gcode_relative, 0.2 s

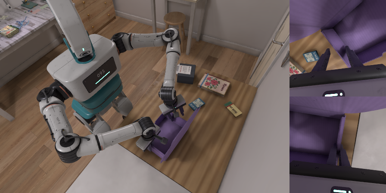R 492 -79 813, 0 -1 -100, -1 -100 1, 9. L 509 152 836, 12 20 -97, -48 -85 -23, 58. Base. Camera 739 -297 1728, -43 41 -81, 78 62 -10

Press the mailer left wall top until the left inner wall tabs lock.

T1 G91 G1 X0.0 Y0.0 Z0.0 A0.0 B0.0 C0.0 S0.1
T2 G91 G1 X2.7 Y-2.4 Z6.9 A3.6 B-2.3 C-6.3 S61.8
